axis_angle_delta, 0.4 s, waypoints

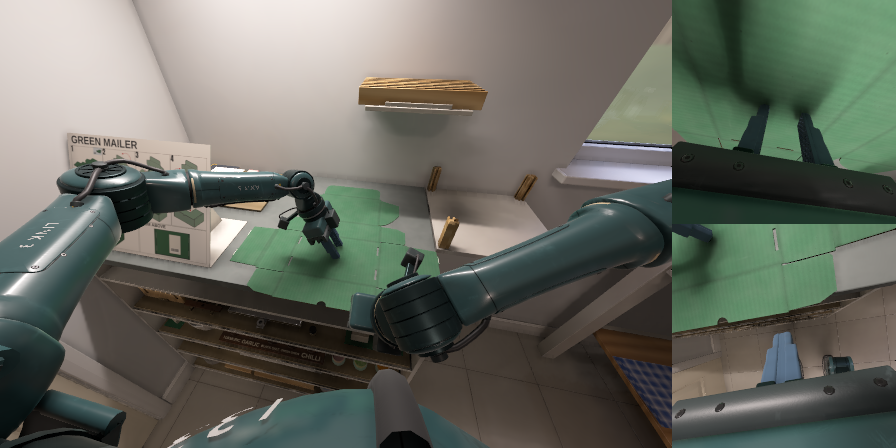R 330 -10 63, 41 13 -90, 6 -99 -12, 0. L 536 103 18, 2 -43 -90, 100 2 1, 36. Base. Head 12 40. Camera 112 17 462, 75 16 -64, 20 -98 0

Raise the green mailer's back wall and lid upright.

right position: 0.1 0.0 0.0; gripper: 0.0
left position: -1.6 -0.1 -0.5; rotation: 0.35 0.87 -0.35 0.9; gripper: 3.6
base: 0.0 0.0 0.0
